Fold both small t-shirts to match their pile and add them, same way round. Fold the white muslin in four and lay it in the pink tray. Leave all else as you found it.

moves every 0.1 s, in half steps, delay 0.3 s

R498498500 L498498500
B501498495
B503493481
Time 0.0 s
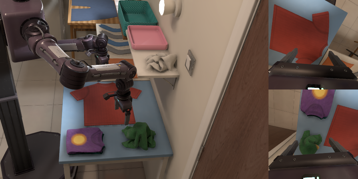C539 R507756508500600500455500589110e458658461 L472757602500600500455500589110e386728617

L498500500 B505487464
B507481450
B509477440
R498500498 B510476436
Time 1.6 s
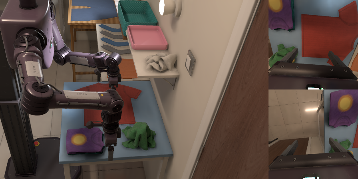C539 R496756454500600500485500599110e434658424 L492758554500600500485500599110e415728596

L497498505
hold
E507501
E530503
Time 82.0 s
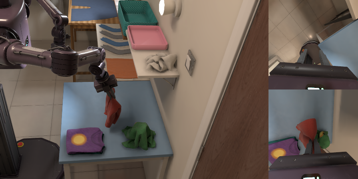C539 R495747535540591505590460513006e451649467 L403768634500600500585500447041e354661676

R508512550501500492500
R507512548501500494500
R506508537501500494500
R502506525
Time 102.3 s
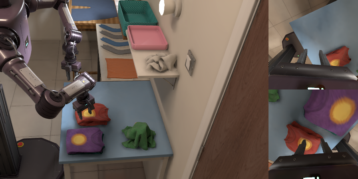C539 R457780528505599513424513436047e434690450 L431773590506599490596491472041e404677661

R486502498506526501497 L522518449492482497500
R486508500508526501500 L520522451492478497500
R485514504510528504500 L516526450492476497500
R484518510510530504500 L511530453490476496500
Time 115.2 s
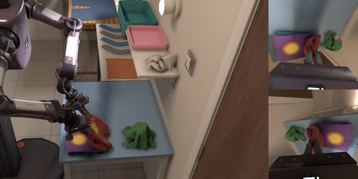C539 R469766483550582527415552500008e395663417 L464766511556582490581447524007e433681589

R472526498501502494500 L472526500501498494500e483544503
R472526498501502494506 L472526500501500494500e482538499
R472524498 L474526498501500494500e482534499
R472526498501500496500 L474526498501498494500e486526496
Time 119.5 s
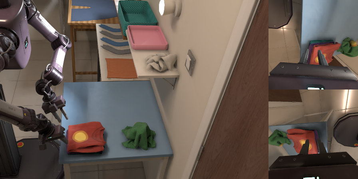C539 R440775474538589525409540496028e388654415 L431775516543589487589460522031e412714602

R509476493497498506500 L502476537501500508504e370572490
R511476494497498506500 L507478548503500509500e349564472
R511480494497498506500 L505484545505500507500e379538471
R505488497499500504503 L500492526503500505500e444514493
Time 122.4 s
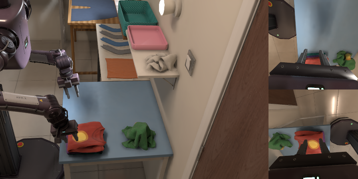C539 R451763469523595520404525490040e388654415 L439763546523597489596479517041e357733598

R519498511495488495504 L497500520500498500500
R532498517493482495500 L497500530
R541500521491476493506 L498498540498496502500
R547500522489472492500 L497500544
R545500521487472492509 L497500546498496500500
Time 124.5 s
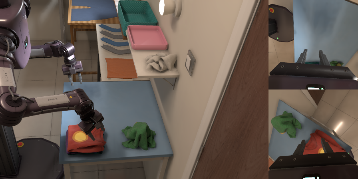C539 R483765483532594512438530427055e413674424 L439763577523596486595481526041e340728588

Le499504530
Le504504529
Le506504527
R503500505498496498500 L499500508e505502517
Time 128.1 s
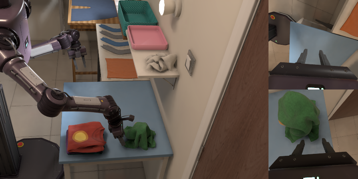C539 R513790499534594505509503400061e438689454 L439763617523596483592484535041e350731586

R510524504498496498500
R510522504498494498500
R506518501
R504512501498498500500
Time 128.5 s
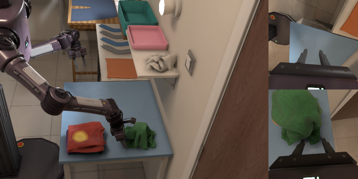C539 R516797500534594505512501401061e439692459 L439763617523596483592484535041e350731586

hold
R500500502
hold
hold
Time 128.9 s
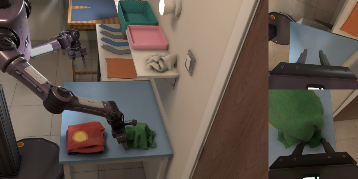C539 R517800500534594505515500401061e440693462 L439763617523596483592484535041e350731586

hold
R500500500500500500491
hold
hold
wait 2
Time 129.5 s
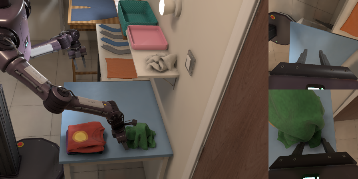C539 R517800500534594505515500401061e440693462 L439763617523596483592484535041e350731586

hold
hold
hold
hold
hold
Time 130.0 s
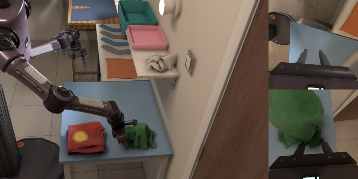C539 R517800500534594505515500401052e440693462 L439763617523596483592484535041e350731586

hold
hold
hold
hold
hold
hold
hold
hold
hold
hold
hold
hold
hold
hold
hold
hold
hold
hold
hold
hold
hold
hold
hold
hold
hold
hold
hold
hold
hold
hold
hold
hold
hold
hold
hold
hold
hold
hold
hold
hold
R498500500500500500490
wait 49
R498500500500500498490
hold
R498500500500500500500
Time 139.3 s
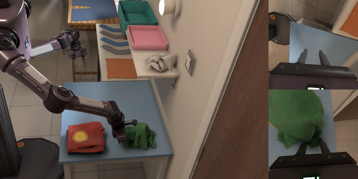C539 R517800500534594505515500401042e440693462 L439763617523596483592484535041e350731586

hold
hold
hold
hold
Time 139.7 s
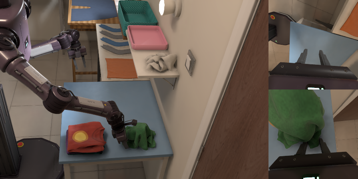C539 R517800500534594505515500401033e440693462 L439763617523596483592484535041e350731586

hold
R498500500500500500490
hold
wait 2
R498500500500500500490
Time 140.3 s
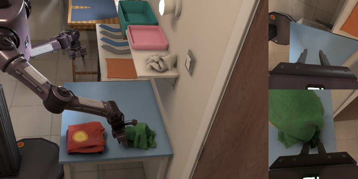C539 R517800500534594505515500401022e440693462 L439763617523596483592484535041e350731586

hold
hold
hold
R498500500500500500494
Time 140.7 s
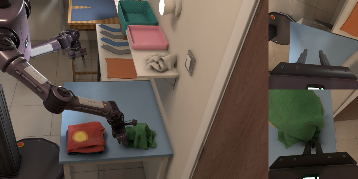C539 R517800500534594505515500401012e440693462 L439763617523596483592484535041e350731586

R498500500500500500494
R498500502
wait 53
R496486501500500498500
R492470501
R490450498501500496500
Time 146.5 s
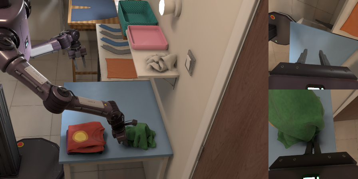C539 R517800500534594505515500401005e440693462 L439763617523596483592484535041e350731586

R486434498501500494500
R484428497
R484428499501500496500
R488428502501500494500
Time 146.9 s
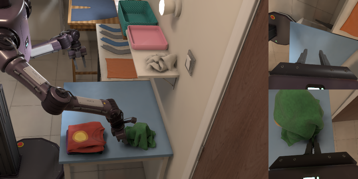C539 R516792500536593506515500401005e438688454 L439763617523596483592484535041e350731586

R486428500501500496500 L500500502
R488426500501500494500e492466472
R488428502501500492500
R486428502501500492500
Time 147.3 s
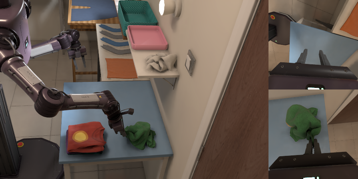C539 R513777499539592506515500401005e435682445 L439763617523596483592484535041e350731586

R486426500502500490500
R486428500502500490500
R486428502500500490500
R488426502502500490500
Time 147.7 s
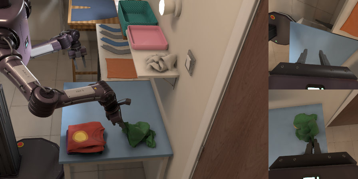C539 R511760499545589507515500401005e431675438 L439763617523596483592484535041e350731586

R488426502501500492500
R487426504501500492500
R487428504502500490500
R487428504502500490500
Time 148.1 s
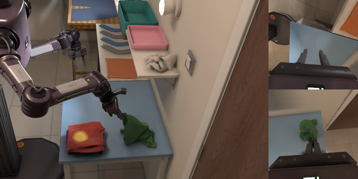C539 R508744499552585508515500401005e427670433 L439763617523596483592484535041e350731586

R487428506502500490500
R487430508502500490500
R488428510502500490500
R488428512502502490500
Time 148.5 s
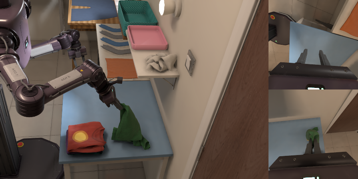C539 R505729500558581509515500401005e424666430 L439763617523596483592484535041e350731586

R487428516504502490500e504476501
R484428522506500491500
R482428523506500491500
R481428527504500490500
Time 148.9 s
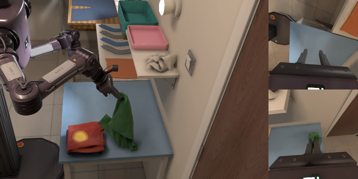C539 R503713502564576510515501401005e424662429 L439763617523596483592484535041e350731586

R498498502500500500500
hold
hold
hold
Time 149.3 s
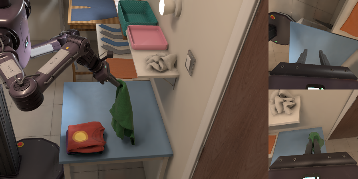C539 R500699506569572513515504401005e425660430 L439763617523596483592484535041e350731586

hold
hold
hold
hold
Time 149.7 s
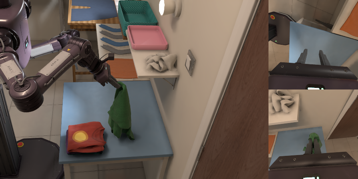C539 R501704504567573513515503401005e424660429 L439763617523596483592484535041e350731586

hold
hold
hold
hold
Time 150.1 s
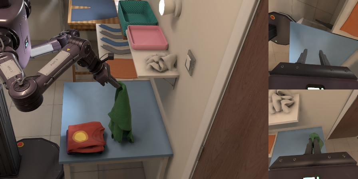C539 R501704504567573512515503401005e424660429 L439763617523596483592484535041e350731586

hold
hold
hold
hold
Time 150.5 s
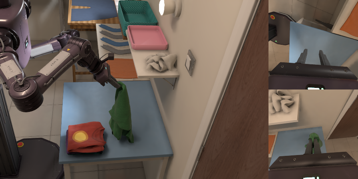C539 R501704504567573512515503401005e424660429 L439763617523596483592484535041e350731586

hold
hold
hold
hold
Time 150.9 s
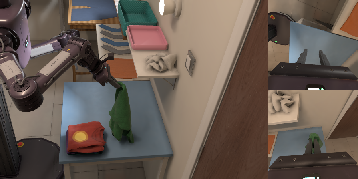C539 R501704504567573512515503401005e424660429 L439763617523596483592484535041e350731586

hold
hold
hold
hold
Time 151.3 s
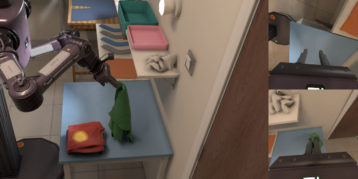C539 R501704504567573512515503401005e424660429 L439763617523596483592484535041e350731586

hold
hold
hold
hold
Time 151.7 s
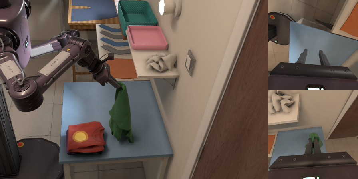C539 R501704504567573512515503401005e424660429 L439763617523596483592484535041e350731586

hold
hold
hold
hold
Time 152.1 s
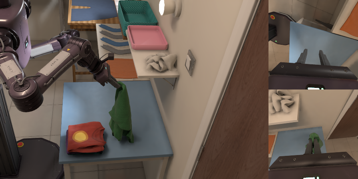C539 R501704504567573512515503401005e424660429 L439763617523596483592484535041e350731586

hold
hold
hold
hold
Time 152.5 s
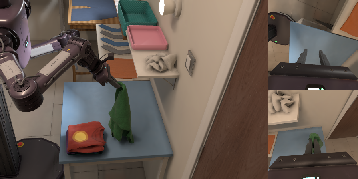C539 R501704504567573512515503401005e424660429 L439763617523596483592484535041e350731586

hold
hold
hold
hold
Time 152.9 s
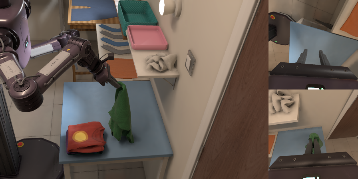C539 R501704504567573512515503401005e424660429 L439763617523596483592484535041e350731586

hold
hold
hold
hold
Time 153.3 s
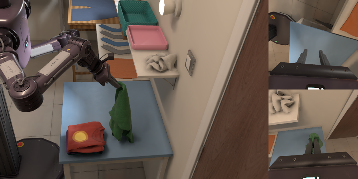C539 R501704504567573512515503401005e424660429 L439763617523596483592484535041e350731586

hold
hold
L501498504502500498500
L508494511507500497500
L518492517511500496500e505504519
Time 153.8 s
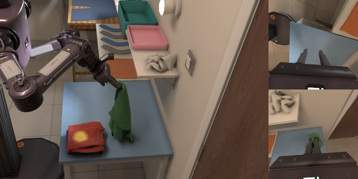C539 R501704504567573512515503401005e424660429 L439763617523596483592484535041e350731586

L527488522515500494500e506506523
L536482528520500491500e507506530
L546476530524500488500e508506538
L554470527525502484500e509504544
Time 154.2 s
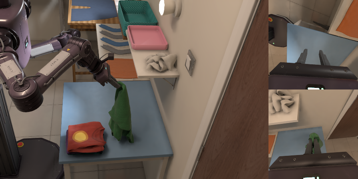C539 R501704504567573512515503401005e424660429 L443761620526596491592479534041e351731590

L561462522525504480500e511504548
L569456515524506475500e512502553
L573454501523508471500e511500558
L575452486519512467500
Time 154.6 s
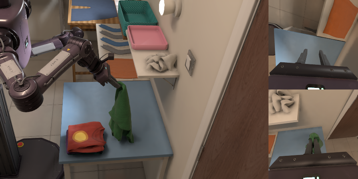C539 R501704504567573513515503401005e424660429 L455755625537593509589462527041e352732600

L570454469514516466500e512494563
L562456453507520467500e514490567
L551462443499522469500e515484569
L540466441492522472500e517480570
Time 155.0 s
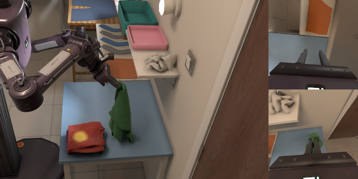C539 R501704504567573512515503401005e424660429 L472745623558580517579440513041e354732614

L529470444484518475500e519476572
L519474446477518480500e519470572
L506484448474518488500e519464572
L489496452470518497500e517458572
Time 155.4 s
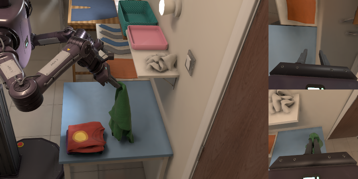C539 R501704504567573512515503401005e424660429 L481738610575566505566425505041e358727631

L472508459470518507500e516454567
L458518469471516518500e516450563
L449528480472512526500e515448561
L440532493475506530500e512446554
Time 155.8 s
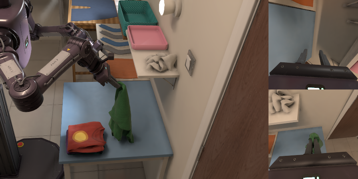C539 R501704505567573512515503401005e424660429 L480736600576563482565425512041e361718647

L435534504480502535500e511448548
L431530511484498538500e510450542
L430528519486494540500e509452536
L433524526488492539500e505456529
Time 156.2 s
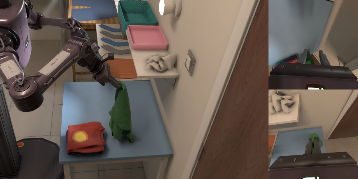C539 R501704505567573512515503401005e424660429 L468743598559573466580444521041e362706659

L439520529492490535500e504460523
L445516528495490532500e505466519
L452512525496490528500e506474513
L462506520497492522500e504480511
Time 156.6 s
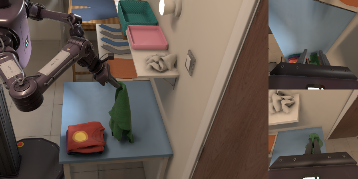C539 R501704505567573512515503401005e424660429 L454749603539584462591471530041e362695666

L475500514498492514500e505486507
L487498508499494508500e504494503
L493498503
hold
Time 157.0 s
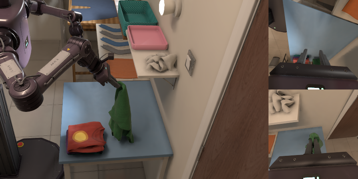C539 R501704505567573512515503401005e424660429 L446751608528588462592487538041e362690669

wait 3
L498498498
hold
hold
R495486503500500498500
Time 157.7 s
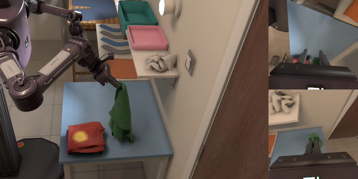C539 R501704505567573512515503401005e424660429 L446751608527589462592489539041e362689669

R493470509501500496500
R489454517503500494500
R486446522503500492500e515476510
R485440528504502490500e516460515
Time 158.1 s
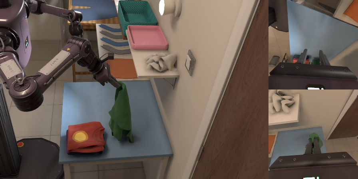C539 R501702505567573512515503401005e425659430 L446751608527589462592489538041e362689669

R483442530504502490500e518458517
R483446532503500492500e514452516
R483450534503500492500e513450518
R483452534505502493500e511448520
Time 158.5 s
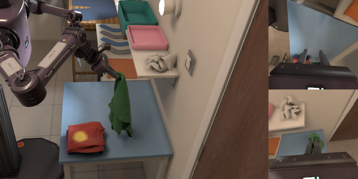C539 R498690511572568514514505401005e427652432 L446750608527589462592489538041e362689669

R480458535507502495500e509448522
R477460541507500495500e508448526
R477460543507500495500e506444527
R477462545509500495500e501440531
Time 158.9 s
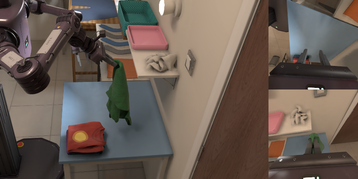C539 R495680518575564516514508401005e430641436 L446751608527589462592489539041e362690669

R474464549509500495500e500438536
R474466551509500495500e497436542
R473468552509500495500e493434545
R471472554507500495500e490432551
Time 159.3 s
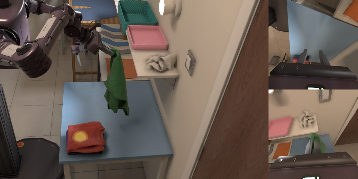C539 R490671528578560519514513402005e430627443 L446751608527589462592489538041e362690669

R471476552507500497500e485434556
R477482543507500497500e483446546
R483488528e484462534
R490494513502500498500e491482519
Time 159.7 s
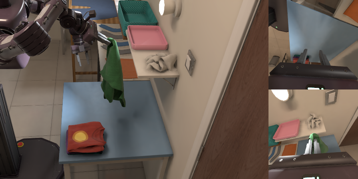C539 R485665540580556522515518403005e427612454 L446751608527589462592489538041e362689669

Re499496506 L499498496
hold
hold
hold
